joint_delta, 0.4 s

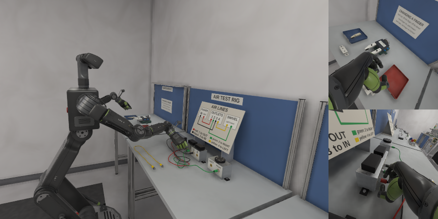R joints 53 5 -44 48 -17 -93 125, 665 -248 31, 44 -18 -88, -4 -98 18, 11, tips 16 28 106, 18 65 107, 6 44 67, -10 42 58, -22 40 53. L joints -15 59 35 115 55 -69 88, 456 480 204, 57 -49 -66, -48 -85 21, 12, tips 17 -28 106, 18 -66 107, 6 -44 74, -10 -40 66, -22 -40 59. Torso joints 470. Base. Camera 18 -1202 535, 43 88 -18, 90 -43 4

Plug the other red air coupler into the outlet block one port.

R493513504552500464484502t501499500i499502501m500499507r500499505l500499504 L500500500501500500500500t500500500i500500500m500500500r500500500l500500499 B500500500
